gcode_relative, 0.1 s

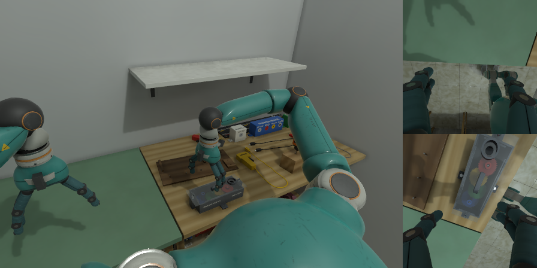R 423 -55 118, 6 2 -100, -91 -40 -6, 100, tips 0 -60 146, 12 58 147, -12 58 147. L 361 361 221, 0 0 -100, 0 -100 0, 126, tips 0 75 145, 12 -74 147, -12 -74 147. Base. Camera -94 239 617, 78 -41 -48, -46 -89 2

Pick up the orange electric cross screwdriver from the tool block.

T1 G91 G1 X1.6 Y-18.7 Z9.6 A0.7 B-0.9 C-3.9 S86.2
T1 M100 (thumb) 0.0 2.1 -0.1
T1 M100 (index) 0.0 -3.5 -0.2
T1 M100 (middle) 0.0 -3.4 -0.2
